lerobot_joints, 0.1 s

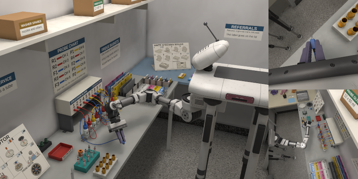R joints 29 87 -83 101 -55 86 -73, 602 258 934, -51 34 -79, 55 83 0, 11. Torso joints 598. Base. Camera 18 1495 1934, 34 -84 -43, -93 -38 0
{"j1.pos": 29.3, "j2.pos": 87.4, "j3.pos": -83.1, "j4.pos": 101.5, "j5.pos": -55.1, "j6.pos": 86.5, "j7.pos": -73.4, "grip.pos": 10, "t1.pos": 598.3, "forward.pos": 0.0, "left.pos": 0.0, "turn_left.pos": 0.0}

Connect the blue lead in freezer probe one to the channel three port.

{"j1.pos": 35.1, "j2.pos": 89.4, "j3.pos": -80.9, "j4.pos": 104.0, "j5.pos": -55.1, "j6.pos": 80.5, "j7.pos": -62.7, "grip.pos": 0, "t1.pos": 598.3, "forward.pos": -0.1, "left.pos": 0.0, "turn_left.pos": 0.0}
